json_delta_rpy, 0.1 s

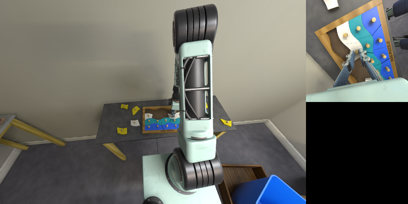R 408 -70 52, -1 0 -100, -98 21 1, 19. Base. Camera -5 127 742, 62 -6 -78, -10 -99 0

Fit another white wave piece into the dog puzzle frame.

{"arm": {"grip": 0.15}}
